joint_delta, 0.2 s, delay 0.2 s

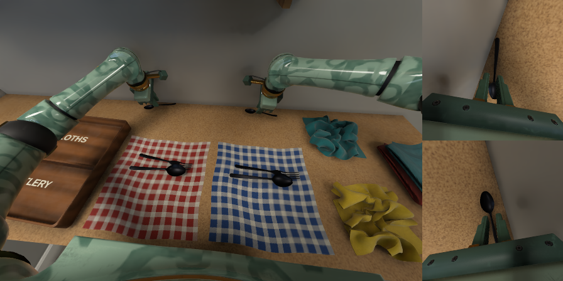R joints 108 26 -109 81 102 -74 -7, 653 -149 851, 33 2 -94, 94 -8 33, 16. L joints 73 42 -54 85 86 -102 -16, 651 295 855, 36 0 -93, -92 -15 -36, 16. Torso joints 229. Base. Head 6 54. Camera 187 7 1252, 58 6 -81, 10 -100 0

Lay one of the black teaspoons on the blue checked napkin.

R492497499493493506500500 L492495499492487513492500
